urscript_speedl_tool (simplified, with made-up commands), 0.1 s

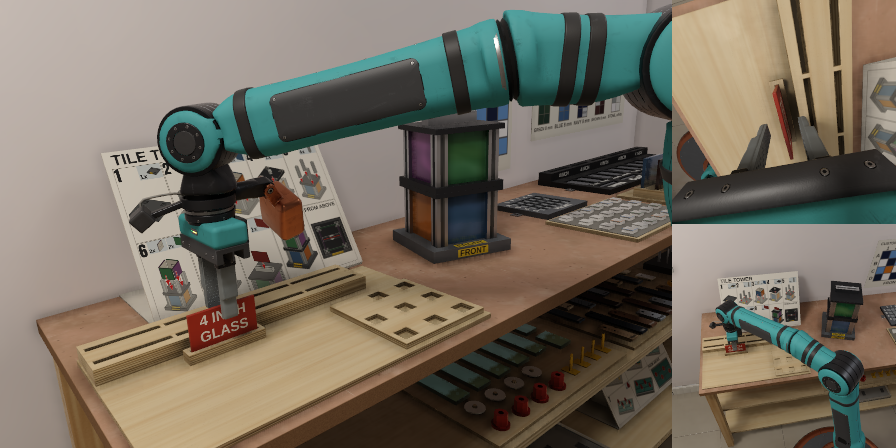R -173 293 681, 0 100 0, -62 0 79, 40. Base. Camera 371, -1 27 96, 100 5 0

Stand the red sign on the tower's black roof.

speedl(in_tool([0.005, 0.000, 0.054, 0.00, 0.00, 0.00]), a=5)
rq_move(163)
set_base([0.000, 0.000, 0.00])
